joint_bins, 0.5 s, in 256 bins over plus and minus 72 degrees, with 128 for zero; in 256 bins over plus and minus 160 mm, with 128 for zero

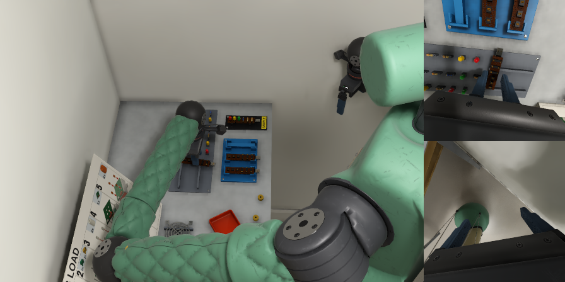R joints -19 28 16 131 35 -113 7, 425 -465 978, 1 1 -100, 1 -100 -1, 110. L joints 51 24 -80 95 55 -86 100, 688 -19 896, -1 0 -100, -53 85 0, 30. Torso joints 923. Base. Camera -105 630 2359, 44 -40 -80, -73 -68 -6

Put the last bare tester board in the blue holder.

128 128 128 128 128 128 128 255 128 128 128 126 128 129 127 69 128 128 128 128
